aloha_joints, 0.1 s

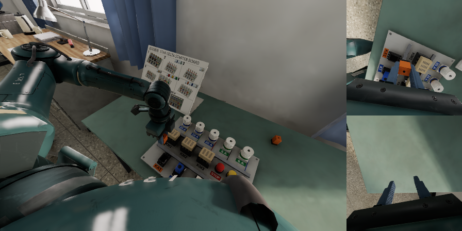R joints 114 102 -114 121 -94 91 -70, 300 -449 171, 0 1 -100, 100 0 0, 50. L joints 92 54 -106 130 81 -78 -16, 337 187 126, 1 0 -100, 100 -4 1, 27. Torso joints 423. Base. Head 25 47. Camera 102 34 550, 62 29 -73, 42 -91 0
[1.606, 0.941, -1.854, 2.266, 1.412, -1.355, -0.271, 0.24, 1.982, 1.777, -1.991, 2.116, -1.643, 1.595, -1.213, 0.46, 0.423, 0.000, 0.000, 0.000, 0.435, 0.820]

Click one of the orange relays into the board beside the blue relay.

[1.579, 0.903, -1.912, 2.353, 1.328, -1.323, -0.267, 0.00, 1.984, 1.776, -1.986, 2.116, -1.640, 1.602, -1.212, 0.46, 0.420, 0.000, 0.000, 0.000, 0.435, 0.820]
